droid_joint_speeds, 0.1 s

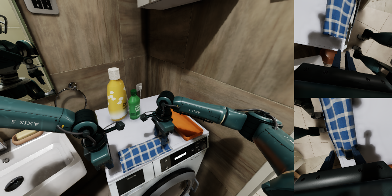R joints 67 46 -70 101 -103 93 -45, 462 -201 927, -1 6 -100, 99 13 0, 52. L joints 116 17 -127 111 -74 48 -2, 394 29 950, 3 -15 -99, -99 -14 -1, 14. Torso joints 419. Base. Camera 115 -27 1371, 82 -26 -51, -30 -95 0

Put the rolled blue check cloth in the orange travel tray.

[0.08, -0.52, -0.08, -0.32, -0.11, 0.03, 0.19, 0.40, 0.35, 0.65, -0.01, 0.43, 0.12, 0.25, -0.29, 0.88, 0.001, 0.000, 0.000, 0.00]
